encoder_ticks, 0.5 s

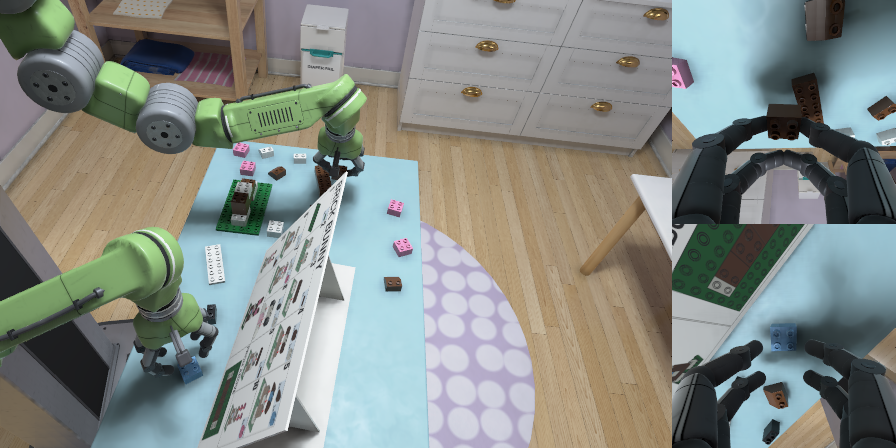R joints -15 -53 41 117 131 133 -59, 229 -152 771, 0 0 -100, -91 -42 -1, 42, tips 19 -29 147, 18 29 146, -18 29 147, -18 -28 147. L joints -4 4 41 59 116 121 120, 556 261 803, 13 37 -92, -95 31 -1, 24, tips 18 19 145, 18 -21 146, -18 -5 140, -18 5 140. Torso joints 661. Base. Camera 389 -518 1498, 14 64 -75, 99 -14 7
1877,1449,2511,3374,3542,3563,1379,42,19,-29,147,18,29,146,-18,29,147,-18,-28,147,2006,2098,2509,2716,3372,3420,3415,24,18,19,145,18,-21,146,-18,-5,140,-18,5,140,661,0,0,2048

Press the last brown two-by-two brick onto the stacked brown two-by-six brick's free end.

1877,1450,2511,3373,3541,3564,1379,42,19,-29,147,18,29,146,-18,29,147,-18,-28,146,1995,1776,2665,2956,3264,3573,3330,10,18,-14,127,18,26,117,-18,23,121,-18,-23,121,661,0,0,2048
